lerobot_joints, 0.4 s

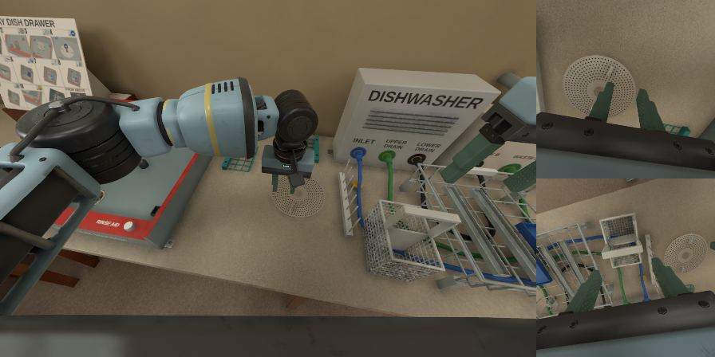R joints 140 67 -78 124 -64 110 -107, 365 -305 310, 1 1 -100, 17 99 1, 74. L joints 120 5 -93 84 92 -88 -109, 490 -40 122, 0 2 -100, 15 99 2, 35. Torso joints 383. Base. Camera 200 0 502, 65 0 -76, 0 -100 0
{"right_j1.pos": 139.9, "right_j2.pos": 67.0, "right_j3.pos": -77.5, "right_j4.pos": 124.3, "right_j5.pos": -63.8, "right_j6.pos": 110.0, "right_j7.pos": -107.1, "right_grip.pos": 67, "left_j1.pos": 120.3, "left_j2.pos": 5.2, "left_j3.pos": -92.8, "left_j4.pos": 84.4, "left_j5.pos": 91.6, "left_j6.pos": -88.4, "left_j7.pos": -109.3, "left_grip.pos": 32, "t1.pos": 383.4, "forward.pos": 0.0, "left.pos": 0.0, "turn_left.pos": 0.0}

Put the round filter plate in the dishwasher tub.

{"right_j1.pos": 140.1, "right_j2.pos": 66.9, "right_j3.pos": -77.4, "right_j4.pos": 124.2, "right_j5.pos": -63.6, "right_j6.pos": 110.2, "right_j7.pos": -107.0, "right_grip.pos": 67, "left_j1.pos": 118.8, "left_j2.pos": -0.3, "left_j3.pos": -93.9, "left_j4.pos": 79.1, "left_j5.pos": 90.0, "left_j6.pos": -86.5, "left_j7.pos": -124.5, "left_grip.pos": 32, "t1.pos": 381.7, "forward.pos": -0.2, "left.pos": 0.2, "turn_left.pos": 0.0}
